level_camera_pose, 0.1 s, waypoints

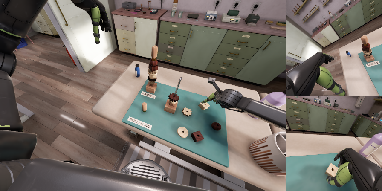R 398 517 392, -20 93 30, 83 -1 56, 37, tips 15 11 124, 15 83 125, 6 44 75, -10 41 66, -21 40 59. L -164 172 466, 0 100 0, -16 0 -99, 96, tips 15 12 123, 21 -106 124, 4 -106 125, -13 -107 122, -28 -104 102. Camera 629, 0 77 63, 100 0 0
R600629348480593530583499556037t500500500i500500500m500500500r500500500l500500500 L459543366500600500484500401096t500500500i500500500m500500500r500500500l500500500

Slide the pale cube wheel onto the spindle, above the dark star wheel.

R603635348483593533588500547037
